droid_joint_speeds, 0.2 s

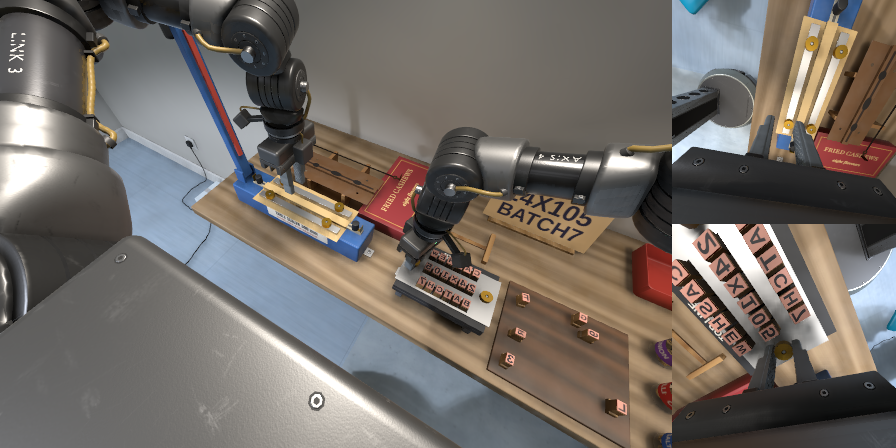R joints 95 -9 -111 86 -68 7 114, 473 46 74, 0 0 -100, -94 33 0, 23. L joints 123 48 -121 126 -73 14 73, 431 330 208, 0 0 -100, 100 -1 0, 27. Torso joints 761. Base. Camera 114 39 621, 52 31 -80, 51 -86 0

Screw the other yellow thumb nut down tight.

[0.00, 0.00, 0.00, 0.01, 0.00, -0.01, 0.01, 0.65, 0.00, 0.00, 0.00, 0.00, 0.00, 0.00, 0.00, 0.75, 0.000, 0.000, 0.000, 0.00]
